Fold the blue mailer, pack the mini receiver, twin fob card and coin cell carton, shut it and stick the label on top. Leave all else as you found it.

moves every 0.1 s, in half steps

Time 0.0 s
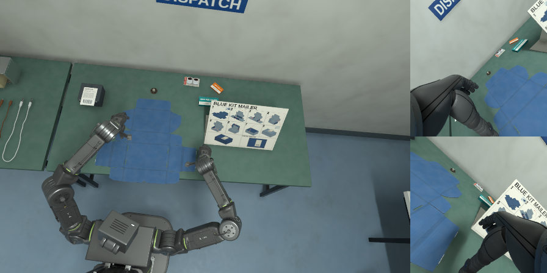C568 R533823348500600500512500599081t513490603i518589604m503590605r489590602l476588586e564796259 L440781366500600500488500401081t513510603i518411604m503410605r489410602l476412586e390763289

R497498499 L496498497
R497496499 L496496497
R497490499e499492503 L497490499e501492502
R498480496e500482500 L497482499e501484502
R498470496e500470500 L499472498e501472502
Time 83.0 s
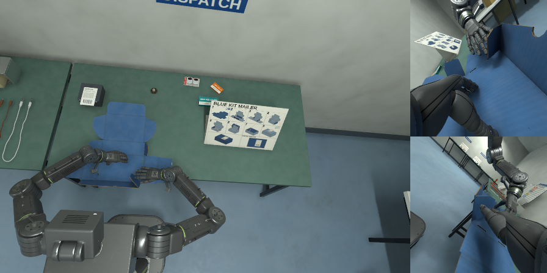C568 R468856322483599502402483511024t546587563i522620582m503626589r485623581l466603571e545804267 L420856344502600502402503480081t514509603i517411604m504411605r489409602l477412586e341804293

R530502485500524500500i500501499m500503496 Lm500498501
R549502479502540500500
R559502476502548502500
R559502476502550502500i501500499
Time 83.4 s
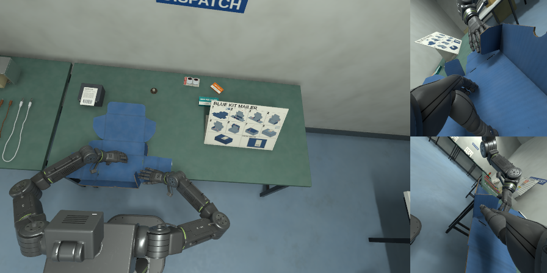C568 R472856320483598504404483524024t546587563i522621580m503626590r485623581l466603571e551800260 L420856344503600502402503480081t513509603i517411604m504411605r489409602l477412586e341804293

R557502478500550502500 Lm499497501
R555504478500550500500i500499500
R553502479500550500500 Lt497497500
R549502475502550500500i500500501
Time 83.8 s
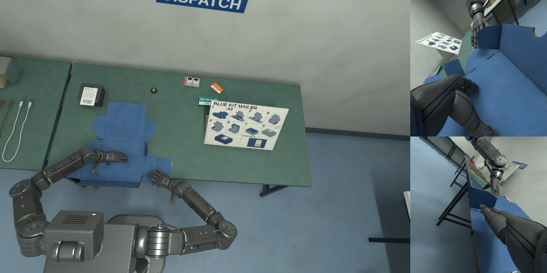C568 R482857316485598509415482550024t546587563i523621580m503626589r485623581l466603571e557792250 L420856343503600502402503480081t513508603i517411604m503411606r489409602l477412586e341804293

R545500467502550502500i500500501
R539500457502550502500
R535500447502550502500
R528502439500550500500e460528359
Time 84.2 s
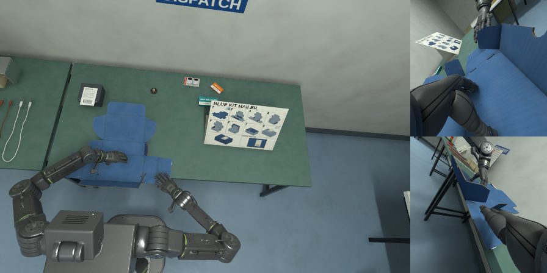C568 R490857309487598515435480573024t546587563i523620581m503626589r485623581l466603571e558790237 L420856343503600502402503480081t513508602i517411604m503410606r489409602l477412586e341804292

R524504431500552500500e438536342 Lm500497500
R518510427500552498500e411542330
R512516424500554498500
R500526424500554498500m500499500 Lt498498501
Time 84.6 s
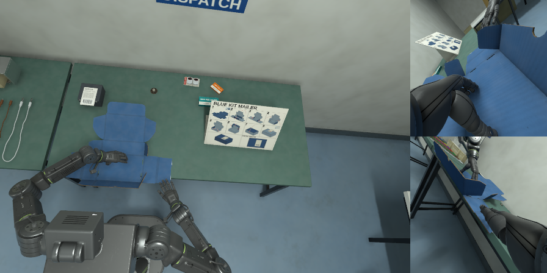C568 R493858298490598519458479588024t546587563i523620581m503626589r485623581l466603571e546796211 L420856343503600502402503480081t513508602i517411604m503410606r489409602l477412586e341804292

R488534426500552498500m500503496
R484550444504542498500m500503496
R487564470510526500500
R490574498514512502500
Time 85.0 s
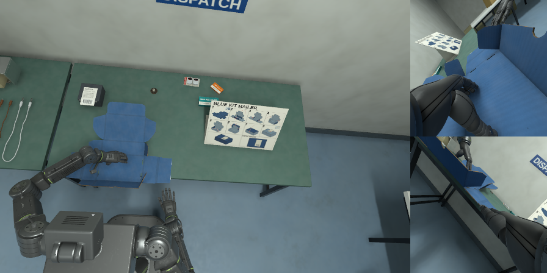C568 R491864288496597523481476595024t546587563i523620581m503626589r485623581l466603571e522801191 L420856343503600502402503480081t512508603i517411604m503411606r489409602l477412586e341804293

R493576518518502503500 Lm501497499
R495558522514500504500
R496534516
hold
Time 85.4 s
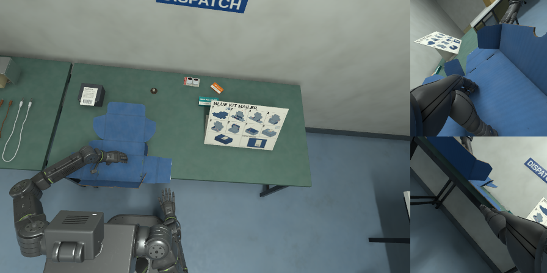C568 R490874291494595531483468593024t546587563i523620581m503626589r485623581l466603571e515807192 L420856343502600502402502480081t513509603i517411604m503411605r489409602l477412586e341804293

R498504504502500500500
hold
Lm501497501
Lt499498500
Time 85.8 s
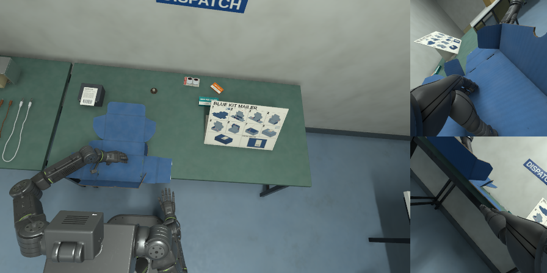C568 R490875291494594532482467593024t546587563i523620581m503626589r485623581l466603571e515807192 L420856343502600501402502480081t513508603i517411604m503410605r489409602l477412586e341804293

hold
R500502504
R497504520504500502500
R493510542510500502500m500499500
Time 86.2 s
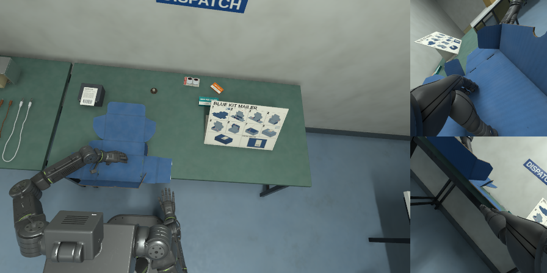C568 R490875292494594533482467593024t546587563i523620581m503626589r485623581l466603571e515807193 L420856343502600502402503480081t513508603i517411604m503410605r489409602l477412586e341804293

R490512560516500504500m500503496
R490510570520500503500
R492488556516500504500
R495456534m500503496
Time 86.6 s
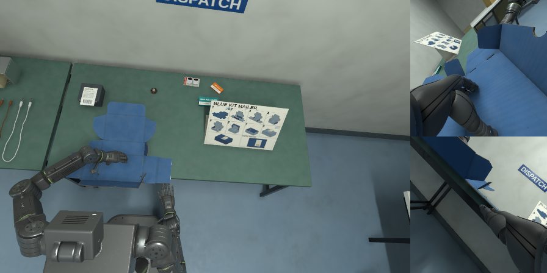C568 R488876301492591541483458589024t546587563i523620581m503626589r485623581l466603571e513814198 L420856343502600502402503480081t513508603i517411604m504410605r489409602l477412586e341804293

R498422516498492500500
R502396510488480496500m500499500r500499501
R502392514480470495500m500503497r500500499
R499400520476462491500r500500499
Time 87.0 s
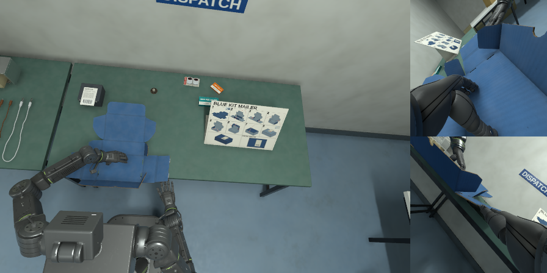C568 R489862304490592537476462589022t546587563i523619583m503625591r486622582l466603571e526809201 L420856343502600502402503480081t513508603i517411604m503410605r489409602l477412586e341804293

R497412526474458491500i500502497m500504495r500499500 Lm500498500
R495416530472456489500m500500499r500499501
R491424536472452487500i500503497
R489430540476448485500i500502498m500499500
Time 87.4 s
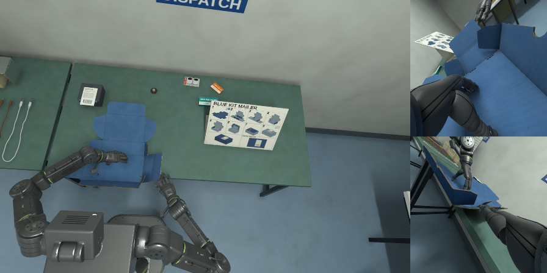C568 R488848307489597521453477585023t546587563i522620581m503625590r485622581l466603571e551797223 L420856343502600502402503480081t513509603i517411604m503410605r489409602l477412586e341804293

R489436548478446483500m500504495 Lm500498501
R491438554480446483500i501501498
R488444558484446484500
R480450559488446488500m500503496
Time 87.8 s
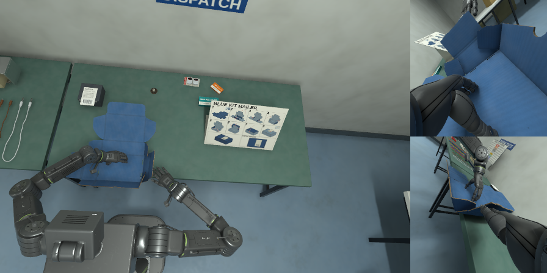C568 R487839314494600508431490571023t546587563i522620582m503626589r485621582l466603571e560786247 L420856344502600502402503480081t513509603i517411604m504410605r489409602l477412586e341804293

R470456559490444490500i501502498
R462460559492444492500i501501499m500499500
R439472550494452494500i501501499m500503497
R411488536498466496500
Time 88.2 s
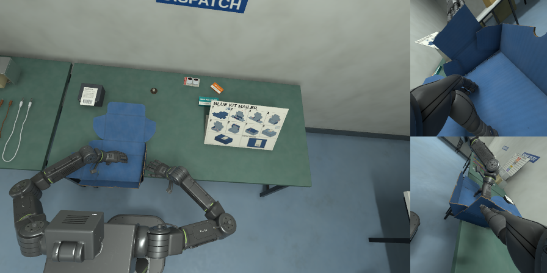C568 R481832324499600500411499545023t546587563i523620581m503625591r485621582l466603571e554794262 L420856344503600502402503480081t513509603i517411604m504411605r489409602l477412586e341804293

R399514521500480500500
R400542511504490506500i500502498m500500499
R414558504i499500500m500501498 Lm500497500
R430566502i499499501
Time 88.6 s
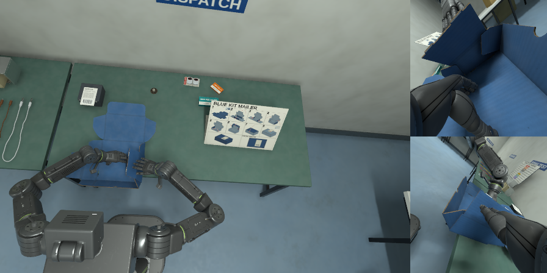C568 R467835326498600501407498536025t546587563i523622580m503628588r485621582l466603571e543805271 L420856344503600502402503480081t513509603i517411604m504410605r489409602l477412586e341804293

R450552501m501502497
hold
R514498500498500498500m501501498 Lt498498500
R558466500498500494500m502501498
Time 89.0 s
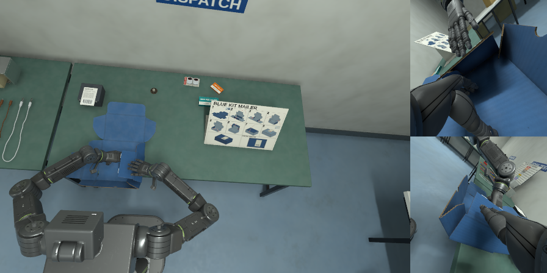C568 R460842326496600502407496536025t546587563i522621581m503629586r485621582l466603571e539809271 L420856344502600502402503480081t513508603i517411604m504410605r489409602l477412586e341804293

R594440499496500492500m502501498 Lm499498500
R610426499496500490500m501500499
R616418497496500490500m501501497
R616414497496500490500m501501496 Lm499498501
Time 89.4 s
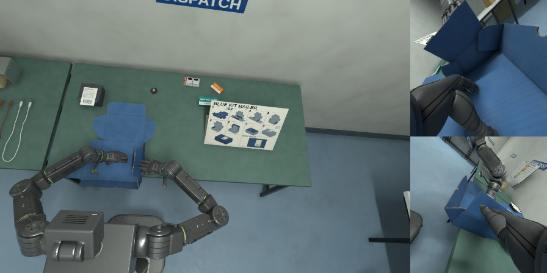C568 R474833326500600500407500536025t546587563i522621581m504628587r485621582l466603571e550798268 L420856344502600501402502480081t513509602i517411604m504410605r489409602l477412586e341804293

R612410497496500490500m500503495e563398468
R608406499496500490500m499502497e555394470 Lt497497501
R584424500496500492500m499500500
R552452501
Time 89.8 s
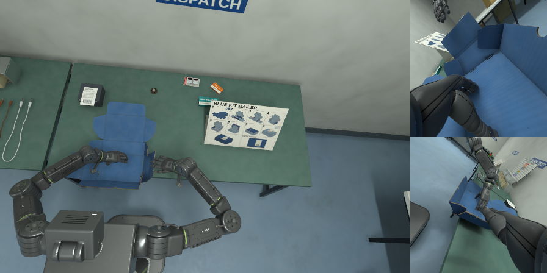C568 R493818325505600499407505536026t546587563i522621581m504630583r485621582l466603571e559782263 L420856343503600502402503480081t513509602i517411604m503411605r489409602l477412586e341804293

hold
Rm500500501
hold
Lm500497500
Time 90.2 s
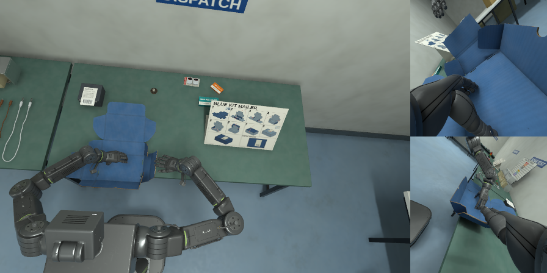C568 R496815325506600498407506536026t546587563i522621581m504630585r485621582l466603571e560780262 L421856343503600502402503480081t513509603i517411604m503411605r489409602l477412586e341804293

Lt498497500
hold
Rt507497501i500499501m500499500 Lm500497500
Rt523477511i498496504m500496503r500499501
Rt523448525i497493507m500492504r502496503l502500500
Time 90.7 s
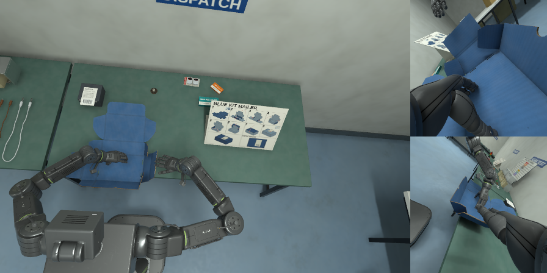C568 R496815325506600498407507536033t560577567i521618583m504626588r486621582l466603571e560780262 L420856344502600501402503480081t513508602i517411604m503410605r489409602l477412586e341804293

Rt501422533i496491507m500489504r503495504l505502499
Rt462411523i497493505m500489502r504491505l507501500 Lm500497501
Rt444428504m500490500r502494503l506502499
Rt457457493r501495502l503501499
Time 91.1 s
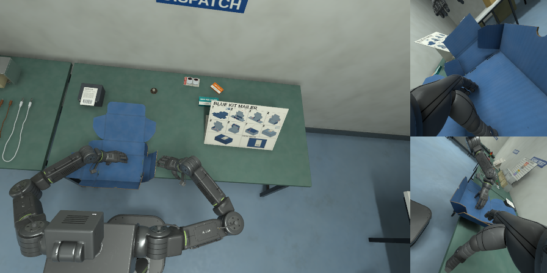C568 R496815325506600498407507536081t527481597i518610589m504612591r489612588l473605570e560780262 L420856344503600502402503480081t513508602i517411604m504410605r489409602l477412586e341804293

Rt478480490r500499500
Rt492493494
Rt496497496 Lm499497500
Rt498499498
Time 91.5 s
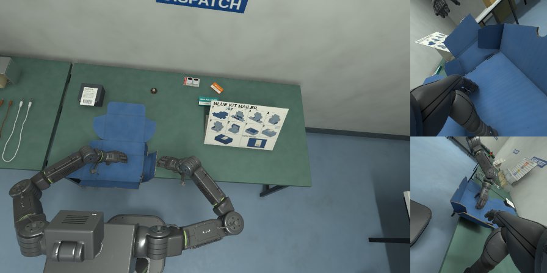C568 R496815325506600498407507536081t512469589i518610590m504611590r489611588l474605569e560780262 L420856343503600502402503480081t513508602i517411604m503410605r489409602l477412586e341804293

hold
hold
hold
hold
hold
Lm500498500
hold
hold
hold
hold
hold
Lm499498501
hold
hold
hold
hold
hold
hold
hold
hold
hold
hold
hold
Lm500498500
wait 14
Lm499499501
hold
hold
hold
hold
hold
R455500519t500503503i500497503m499497503r500496503l501497504e481520543 L498504498
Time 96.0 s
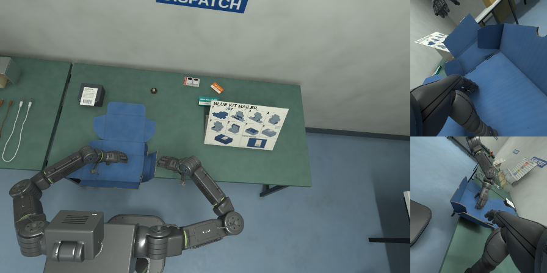C568 R496815325506600498407507536081t512469588i518610590m504611590r489611588l474606569e560780262 L420856343503600502402503480081t513509602i517411604m503410605r489409602l477412586e341804293

R411502538500498502500t500509508i500491508m499491508r500491507l502493508e462532583 L498484498
R375502551500496502500t500511509i500488509m500489509r500488509l502490511e445530616 L498464498m500499501
R361502552502494502500t500509507i500486509m500488508r500488508l502489510e435518624 L492448498t500501501
R357502542504494502500t500506504i500486508m500487508r500488508l501489509e429512618 L458448487500494498500t501504501m501501500
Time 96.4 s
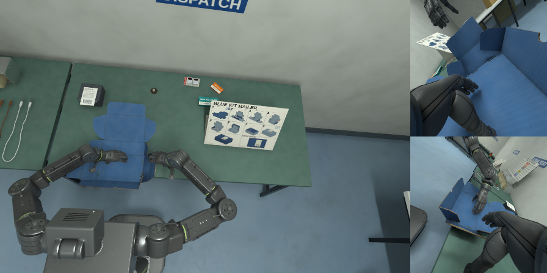C568 R481816333505600497406506535081t512479597i518599599m503600599r489600596l476596580e553784277 L420852344503600501402503481081t511507603i517411604m503409606r489409602l477412586e339803293

R355508532504494504500i500494503m500492504r500493505l500496503e421512610 L419460480500486498500m501501499
R353516522t500504502i500495503m500495503r500495503l500496503e413522598 L389472475500480496500
R350526514502494504500t500505503m500497501r500497501 L377480473500478496500
R356544510502494504500t500507504 L371488472500478496500t501500500
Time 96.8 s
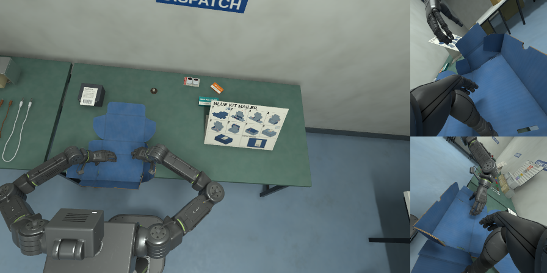C568 R457818338504600498405505532081t512484600i518591603m503591604r489592601l477589585e539787294 L405847341504600502404505472081t512510603i517411604m504410605r489409602l477412586e327796284

R370564510504494506500t500504501i500495502m500497501 L371494470500478498500
R394590511t500501500i500499500m500499500 L373500467500476498500
R420614514504496506500t501502501m500500501 L375506465502476498500
R444632516502496504500e442568490 L375510463502476498500
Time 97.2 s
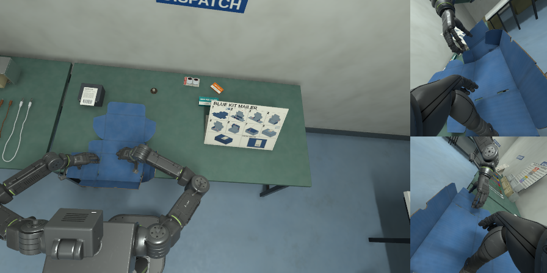C568 R438831340502600499404503529081t512488602i517586605m503589605r489591602l476588585e525796301 L384846336506600503409507459081t513510603i517411604m504410605r489409602l477412586e315786271

R464638517502494504500 L375512463500478498500
R480614511502496504500 L375512463500478498500
R492584506 L381512465500478498500
R498560500 L413508476
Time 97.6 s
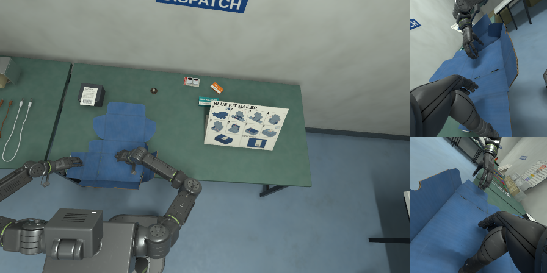C568 R434848342501600499404501526081t513489603i517586605m503590606r489591602l476588585e519804298 L367848331507600504414508450081t513510603i517411604m504410605r489409602l477412586e309773260

R502548498 L452502485500490500500
R502544498 L482500495
R502540498
R502530498
